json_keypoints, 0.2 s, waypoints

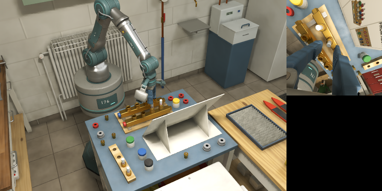R 488 175 1018, 0 -1 -100, 70 -71 0, 35. Base. Camera 1512 -313 1973, -72 31 -63, 43 90 -5
{"arm": {"points": [488.2, 175.2, 1138.0, 468.8, 194.0, 1018.0, 507.2, 155.1, 1018.1]}, "base": [0.0, 0.0, 0.000]}

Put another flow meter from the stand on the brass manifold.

{"arm": {"points": [502.4, 150.8, 1151.7, 480.1, 166.0, 1031.7, 524.5, 134.1, 1031.8]}}
